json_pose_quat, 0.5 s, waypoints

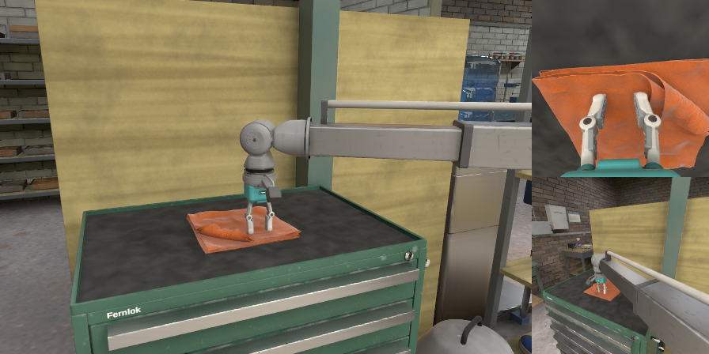R 729 671 987, 0 0 -100, 22 97 0, 29. Camera 56 1113 1306, 80 -55 -25, -56 -83 0
{"arm": {"position": [0.729, 0.671, 0.987], "rotation": [0.000, 0.112, 0.994, -0.001], "gripper": 0.029}}

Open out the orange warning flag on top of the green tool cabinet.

{"arm": {"position": [0.729, 0.670, 0.981]}}
